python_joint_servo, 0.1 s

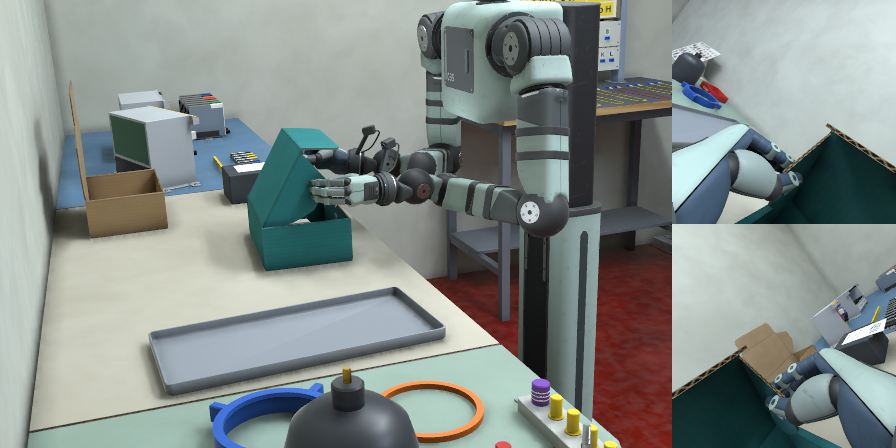R joints -5 10 127 117 -72 1 -108, 453 -123 159, 95 31 3, 31 -94 11, 0, tips 12 31 104, 19 45 106, 3 44 105, -11 42 103. L joints 3 22 120 117 -73 10 -99, 470 118 158, 89 -46 3, -45 -88 -11, 0, tips 12 -31 104, 17 -44 106, 4 -44 105, -10 -42 102. Torso joints 773. Base. Camera 824 1570 537, -25 -92 -29, -96 27 -5
right.servo_j([-0.092, 0.182, 2.212, 2.040, -1.263, 0.018, -1.886])
right.gripper.move(0.000)
right.move_thumb(0.012, 0.031, 0.104)
right.move_index(0.019, 0.045, 0.106)
right.move_middle(0.003, 0.044, 0.105)
right.move_ring(-0.011, 0.042, 0.103)
left.servo_j([0.051, 0.379, 2.088, 2.041, -1.269, 0.173, -1.722])
left.gripper.move(0.000)
left.move_thumb(0.012, -0.031, 0.104)
left.move_index(0.017, -0.044, 0.106)
left.move_middle(0.004, -0.044, 0.105)
left.move_ring(-0.010, -0.042, 0.102)
torso.move(0.773)
base.move(0.000, 0.000, 0.000)

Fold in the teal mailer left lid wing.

right.servo_j([-0.104, 0.207, 2.212, 2.017, -1.235, -0.007, -1.836])
right.move_thumb(0.013, 0.032, 0.104)
right.move_index(0.019, 0.044, 0.105)
right.move_ring(-0.010, 0.042, 0.103)
left.servo_j([0.040, 0.408, 2.077, 2.016, -1.242, 0.142, -1.660])
left.move_thumb(0.012, -0.041, 0.101)
left.move_index(0.016, -0.035, 0.103)
left.move_middle(0.004, -0.039, 0.102)
